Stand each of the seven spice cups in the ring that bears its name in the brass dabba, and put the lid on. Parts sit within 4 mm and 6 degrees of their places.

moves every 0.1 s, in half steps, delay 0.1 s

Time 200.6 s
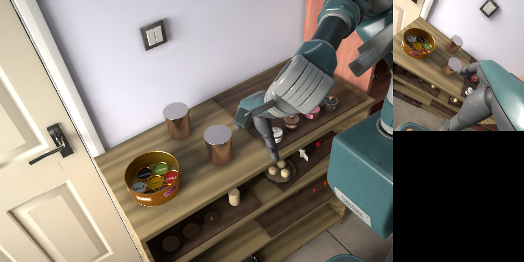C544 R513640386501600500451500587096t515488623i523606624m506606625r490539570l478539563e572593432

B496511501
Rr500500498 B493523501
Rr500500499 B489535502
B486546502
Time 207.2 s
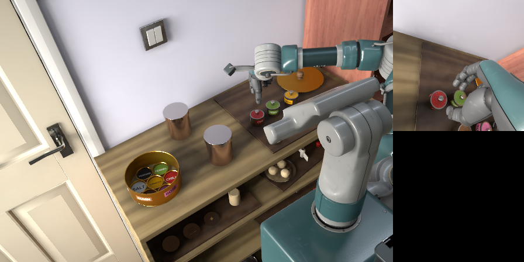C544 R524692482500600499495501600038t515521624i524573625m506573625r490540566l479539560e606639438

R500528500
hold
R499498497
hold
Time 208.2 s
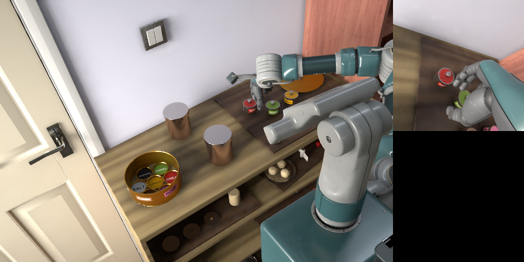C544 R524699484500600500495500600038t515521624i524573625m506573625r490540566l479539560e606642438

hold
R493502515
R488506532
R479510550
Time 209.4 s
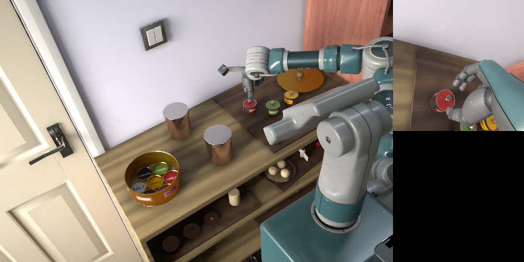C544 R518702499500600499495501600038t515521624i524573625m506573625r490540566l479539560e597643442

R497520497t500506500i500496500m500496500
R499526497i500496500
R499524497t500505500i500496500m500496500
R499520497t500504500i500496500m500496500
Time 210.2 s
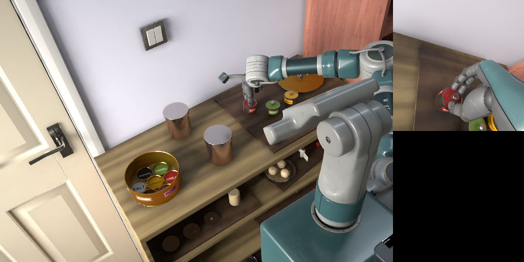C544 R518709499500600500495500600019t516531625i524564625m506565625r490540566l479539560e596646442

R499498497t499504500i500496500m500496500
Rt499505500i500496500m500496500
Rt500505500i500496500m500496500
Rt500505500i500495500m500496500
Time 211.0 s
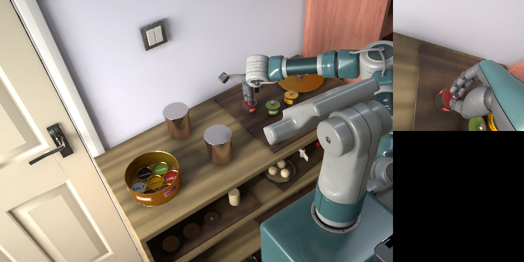C544 R518709499500600500495500600007t515536624i524557625m506559625r490540566l479539559e596646442

Rt501506498r500500497
R499486497t501505499i500498499r500500497l501501498
R499466497
R499436497i499497499r500501498l500501498
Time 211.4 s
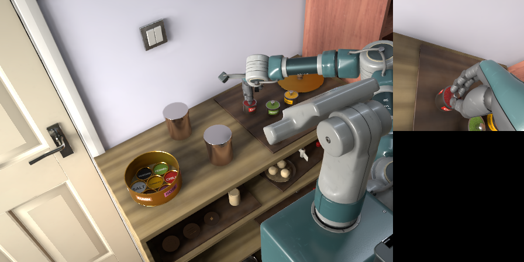C544 R518708499500600499495501600007t515537624i524559625m506559625r490540562l479540556e596646442

R499408497i499497499
R493396490501496498500t501506498m500496498r500501498
R483398479501492498500i499496499l500500499
R465418462500488500500
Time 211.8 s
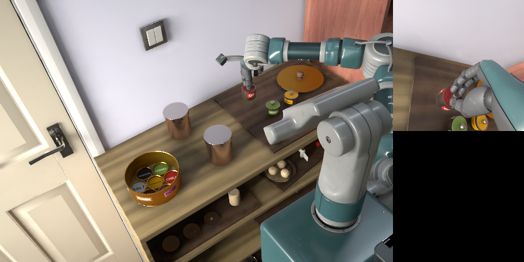C544 R517690498500600500493500600007t515537625i524559625m506559625r490541560l479540554e597640441

R445444442500484500500r499501498l500501499e477468496
R428470426500482500500
R421486418500480500500
R419496417500478500500
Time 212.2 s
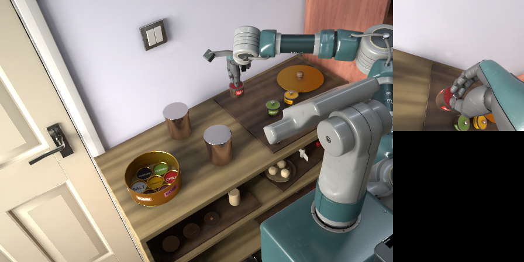C544 R505679486500600500482500598007t515537624i523558625m506559625r490542558l478541553e592633440

R419500417500476500500
R420500415500476500500
R420498415500476500500
R420496415500476500500e446486498
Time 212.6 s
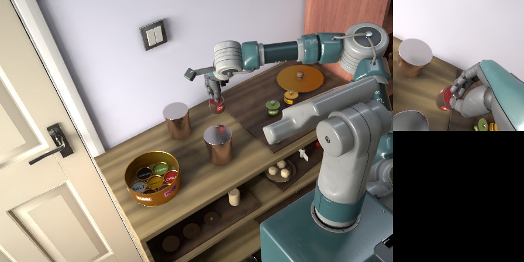C544 R489679469500600500466500594007t515537624i523558625m506559625r490542558l478541553e582631441

R420498415499476502500e441486495
R420498415499476502500
R419498417500478500500
R421500418500480500500
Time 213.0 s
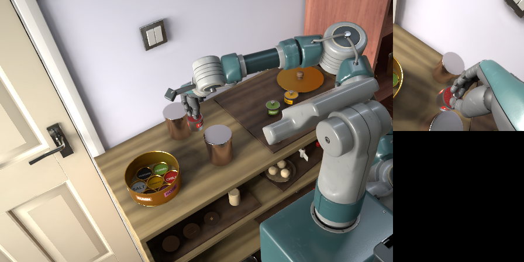C544 R472679452500600500450500587007t515537624i523558625m506559625r490542558l478541553e569628440

R423504419500480500500
R431520425500482500500
R442546439500486500500
R457558454499492502500
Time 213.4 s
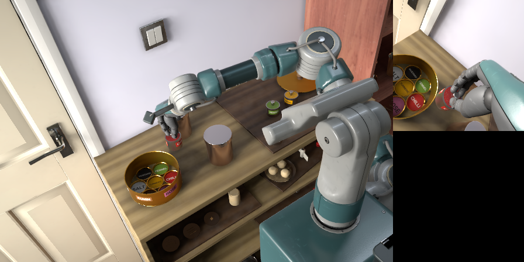C544 R457682437501600500439500579007t515537624i523558625m506559625r490542558l478541553e554628437

R472554470499496502500
R484534482t499506498i500497499l500500499
R493516490
hold
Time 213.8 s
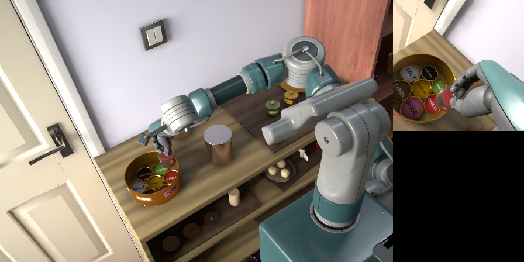C544 R451692431500600500437500577007t515537624i524558625m506559625r490542558l478541553e547633437

hold
hold
hold
R499518497
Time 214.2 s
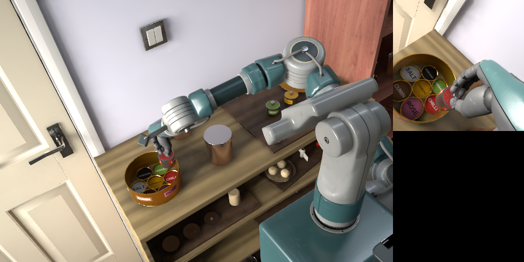C544 R451692431500600500437500578007t514537624i524558625m506559625r490542558l478541552e546633437

R497538497
R497560497
R497564497
R498554495t501506498l501500500
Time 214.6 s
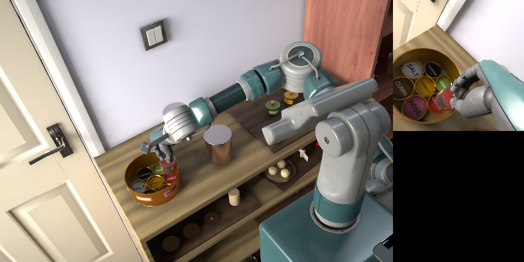C544 R451701431500600500437500578007t514537624i524558625m506559625r490542558l478541552e545637437

R500536496
R500526496
R501520498
R499510497
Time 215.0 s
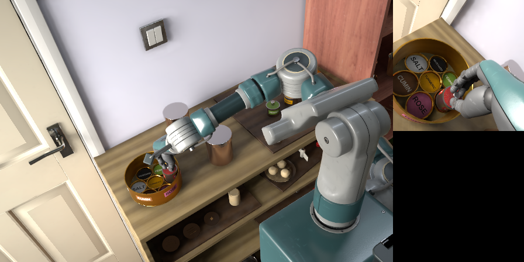C544 R451709431500600500437500577007t515537624i524558625m506559625r490542558l478541552e544641438

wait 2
Rt500503499i500499499m500498499
Rt500499500i500499500m500499500
R499498497i500501500m500501500
Rt500499500i500502500m500502500
R501494498t500498500i500503500m500503500
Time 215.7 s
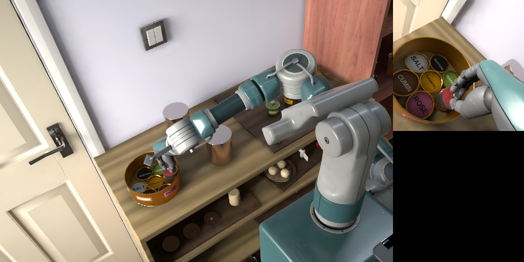C544 R451710431500600500437500578008t515535624i524558625m506559625r490542558l478541552e544642438

R501488498t500497500i500504500m500503500
R499470497t500491500i500508500m500509500r500500502l500499502
R499452497t500487500i500512500m500513500
R501430498m500509500r500499506l501498503
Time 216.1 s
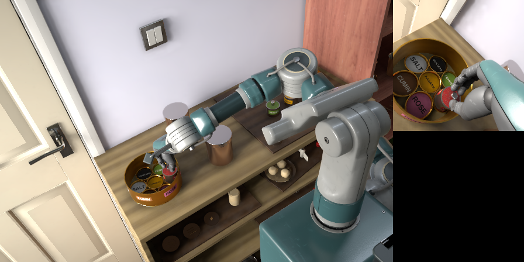C544 R451707431500600500437500578017t515532624i524563625m506564625r490542558l478541553e544641438

R504422500500502500500m500505500l501498503
R524432506500506500500r500499505l500500502e526460496
R548454515500510500500r500500502l500500502
R578476527501516498500r500500502
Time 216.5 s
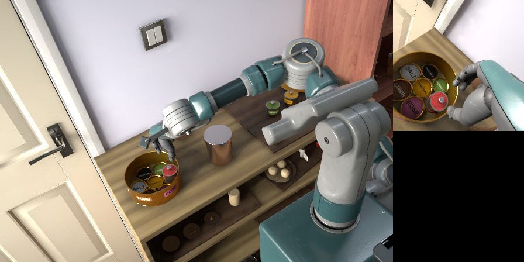C544 R452693432500600500438500579037t515521624i524573625m506573625r490541564l478539557e547633437

R599490534500520500500l501499502
R609496536500522500500l501500502
R609498536501524498500
R607500535501526498500
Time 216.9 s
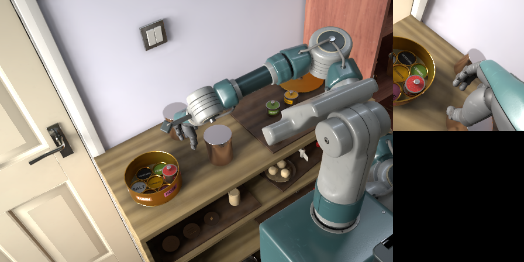C544 R472690439499600500449500586038t514521624i524573625m506574625r490541566l479539559e564630440

R605500535501528498500
R607500535501528498500e592502496
R607500535499528497500e592504491
R607500535498528499500e595512488
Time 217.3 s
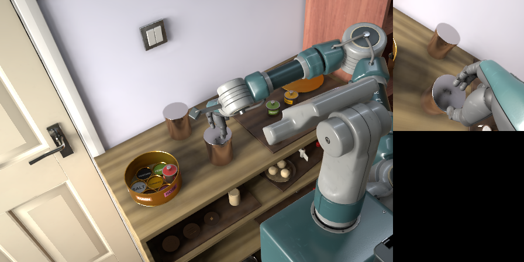C544 R494690447499600500467499594038t514521624i524573625m506574625r490541566l479539559e584631441

R607500535500526500500e596518482
R607502535501524498500
R605506535501522498500
R592526531501518498500
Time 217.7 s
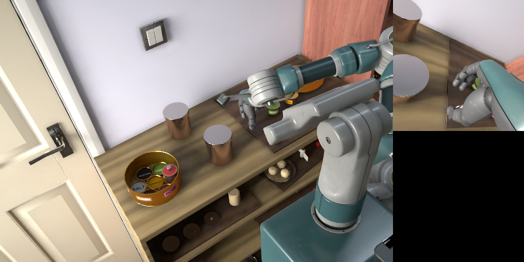C544 R517690454499600500485500599038t514521624i524573625m506574625r490541566l479539559e604634437

R576548526501514498500
R552554517501510498500
R533544510
R514524502
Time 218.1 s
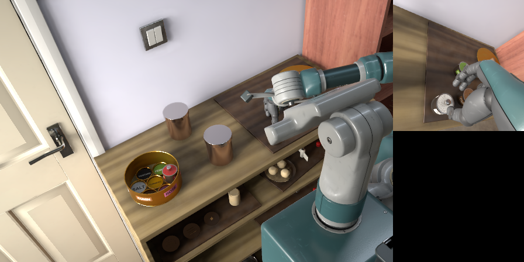C544 R533698460500600500496500600038t514521624i524573625m506574625r490541566l479539559e617642433

R503508499500500500500
hold
R499498497
R500500496t501503500i500498500m500498500
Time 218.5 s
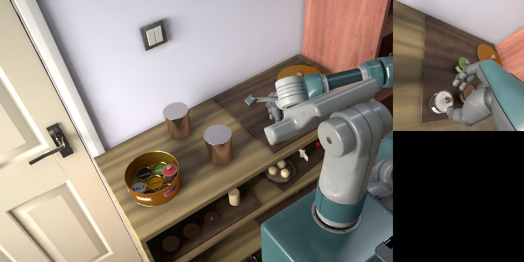C544 R535701461500600500497500600038t514521624i524573625m506574625r490541566l479539559e619644432

R498508495t501505500i500496500m500496500
R496520494t500505500i500496500m500496500
R496526494t500504500i500496500m500496500e497502503
R496526494t500504500i500496500m500496500
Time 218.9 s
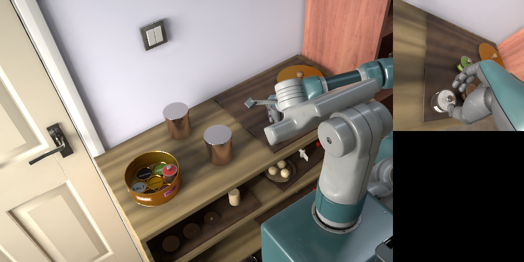C544 R535704460500600500497500600029t515525624i524569625m506570625r490541566l479539559e618645433

R497520497t500504500i500496500m500496500
R499516497t500504500i500496500m500496500
Rt500504500i500495500m500496500
Rt500504500i500495500m500496500
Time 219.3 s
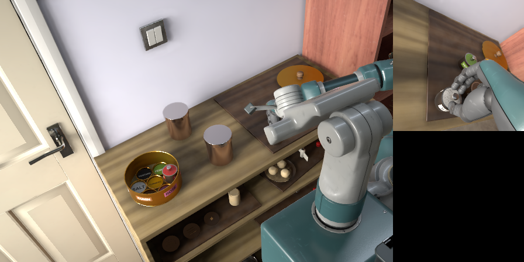C544 R535708460500600500497500600020t515530624i524564625m506565625r490541566l479539559e618645434

Rt500504500i500495500m500496500
Rt500504500i500495500m500496500
Rt500504500i500495500m500496500
Rt500505500i500495500m500496500
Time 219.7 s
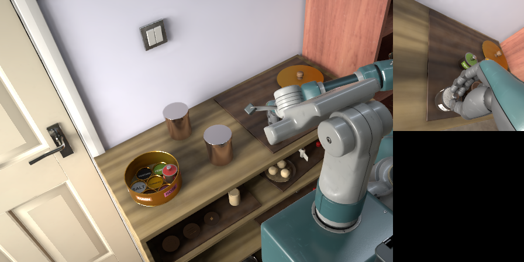C544 R535708460500600500497500600010t515534625i524558625m506560625r490541566l479539559e618645434

Rt499500500i499498500m500496500
Rt500502499m500499500
R499500497t501506498i499497499m500499499r500500499
Rt501510497i499496498m500498498r500500497l500500497
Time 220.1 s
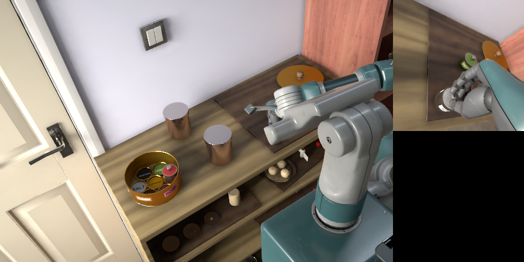C544 R535708460500600500497500600008t515534625i524557626m506558625r490541566l479539559e618645434

Rt501509498
Rr500500497
R499488497t501507498r500500497l501501498
R499468497l501501498
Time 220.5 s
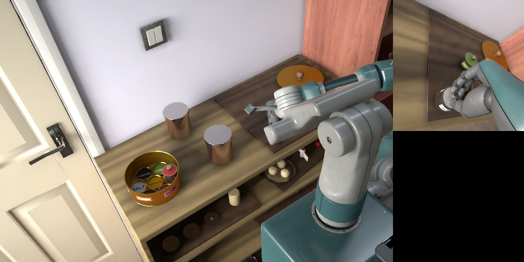C544 R535708460500600500497500600006t515536625i524557625m507558625r490540563l479539556e618645434

R499440497r500500497l501501498
R499414497
R491400496500498500500r500501498l500501498
R478400490500494500500e489458495
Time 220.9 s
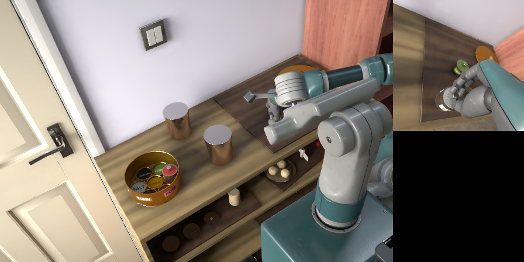C544 R535695460500600500497500600006t515536624i524557625m507558625r490540560l479540554e619642432

R455418484500492500500
R428442474500490500500r500501499
R407468469501486498500
R397486466501484498500
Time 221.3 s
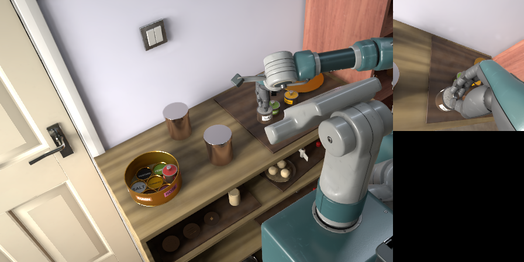C544 R524680456500600500490500600006t515536624i524557625m507558625r490542559l479541553e611633433

R396498464500484500500e409472520
R396500464499482502500e410476514
R394498463499480502500
R394498463499480502500
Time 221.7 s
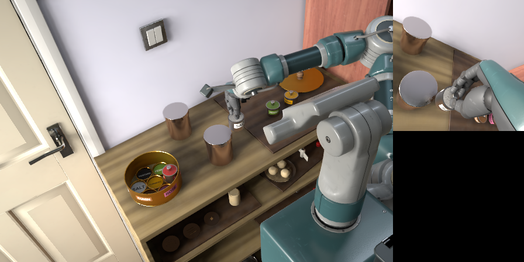C544 R502679450500600500478500598006t515536624i524557625m507558625r490542558l479541553e592626438

R394498463502480501500
R394498463502478501500
R394500463502478501500
R396498464499480502500
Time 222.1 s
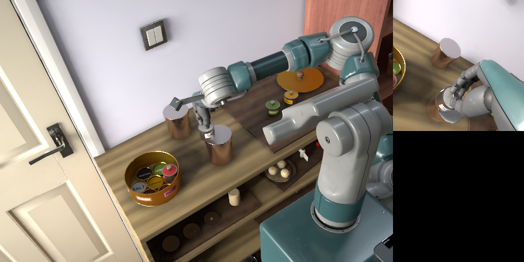C544 R479679443501600500463500593006t515536624i524557625m507558625r490542558l479541553e572625439

R396498464499480502500e413500484
R396498464501480503500
R396498464502480501500
R396500464500482500500
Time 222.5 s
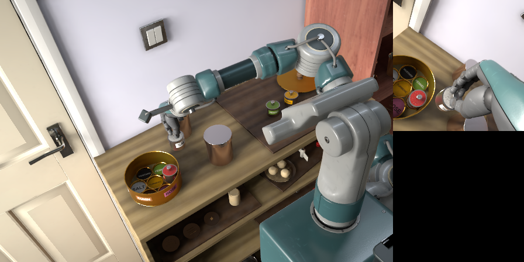C544 R457679436500600500450500587006t515536624i524557625m507558625r490542558l479541553e553625436

R396502464500484500500
R398506464501486503500
R407520467501488503500
R422542473501488503500e433558478
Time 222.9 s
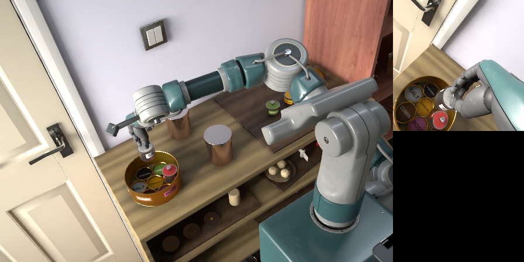C544 R436680429500600500441500581006t515536624i524557625m507558625r490542558l479541553e534628429

R443556481e447580491
R464552488500496500500e462572496
R482532492e480538495
R494514495
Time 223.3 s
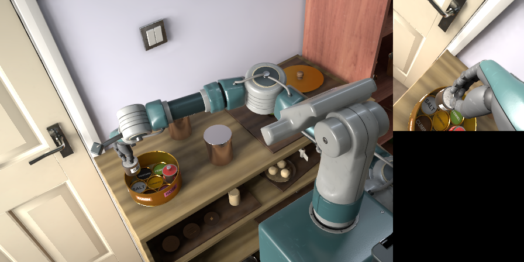C544 R425691425501600499437501577006t515536624i524557625m507558625r490542558l479541553e523641425

R499502497501500503500
hold
R503498499
hold
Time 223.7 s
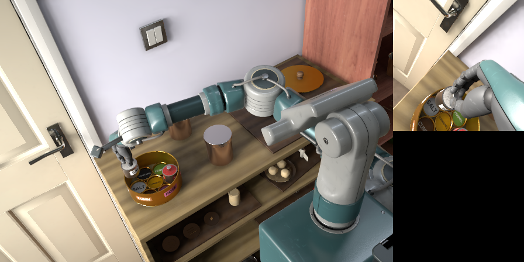C544 R424692425500600500437500577006t515536624i524557625m507558625r490542558l479541553e522642425

R503510497
R505528494e497534507
R506548492e498550510
R505564494e499552508
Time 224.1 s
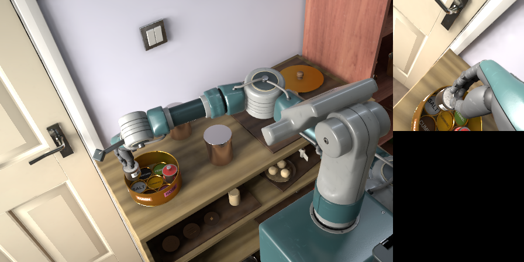C544 R425696425500600500437500577006t515536624i524557625m507558625r490542558l479541553e522644426

R502562496e496554505
R502546496e497544503
R501530498e499532502
R501524498
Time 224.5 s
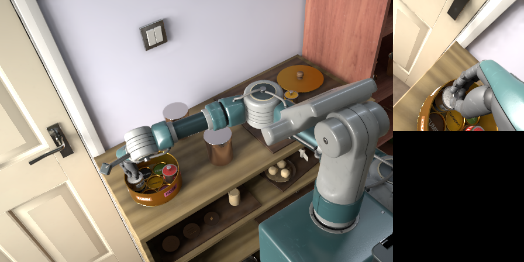C544 R425707424500600500437500577006t515536624i524557625m507558625r490542558l479541553e522655427

R501516498
R501508498
hold
hold
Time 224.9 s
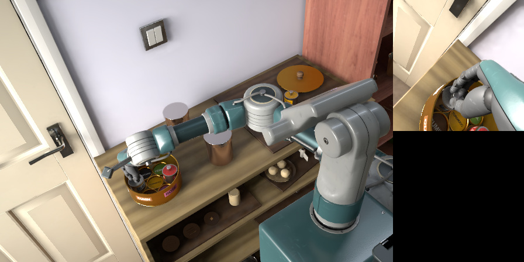C544 R425710424499600500437500577006t515537624i524557625m507558625r490542558l479541553e522657427

Rt500503499i500498499m500498499
R503500499t500501500i500500501m500500501
Rt500499500i500501500m500501500
R503498499t500498500i500502500m500502500
R503496499t500498499i500502499m500503499
R501488498t500497500i500503500m500503500
R501470498t500492500i500510500m500508500r500500502l500499502
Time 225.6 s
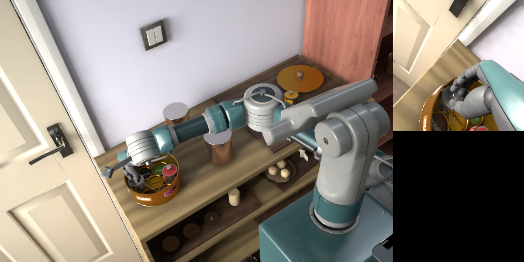C544 R425709424500600500437500577010t515534624i524559625m507560625r490542558l479541553e522657427

R501452498t500487501i499515500m500513501l500499504
R501434498t500489500i499512500m500510501r500497504
R504426500t500493500i500506500r500498504l500500503
R520434509500502500500i500501500l500500502
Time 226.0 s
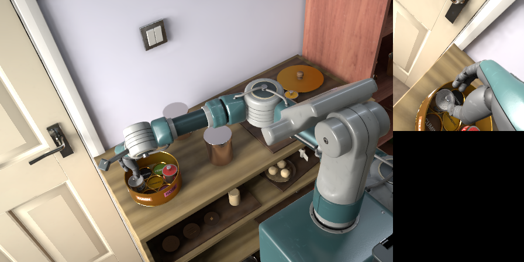C544 R425701424500600500437500577034t515523625i523573625m507572625r490541561l478540556e522652427

R542452523500506500500r500500502l500500502
R567472541500510500500r500500502
R584486551500512500500
R595496556500514500500r500500502l500499501
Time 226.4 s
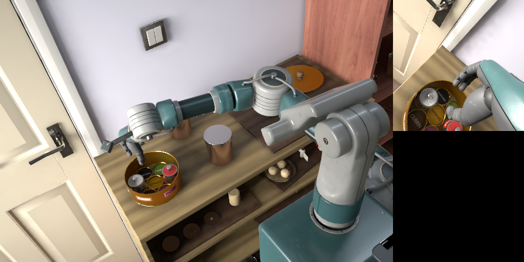C544 R433690429499600500440500580038t515521624i524574625m507573626r490540564l478540558e529646431

R595500556501516498500e580508541
R595500556499518497500l501499501
R593500556498520499500
R594498558500522500500
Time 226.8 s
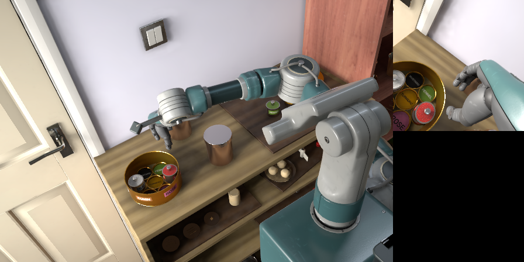C544 R453690441500600500449500586038t515520624i524574625m507573626r490540566l478539559e547647440

R594500558501522498500
R593500556501522498500
R593500556501522498500
R593498556501522498500
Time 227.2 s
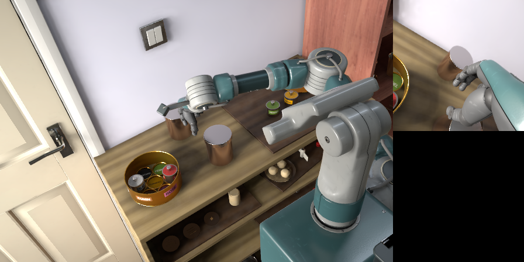C544 R473690454499600500463500593038t515520624i524574625m507573626r490540566l479539560e564647445

R593500556500522500500
R593500557500522500500
R593500557501522498500
R593498556499522497500
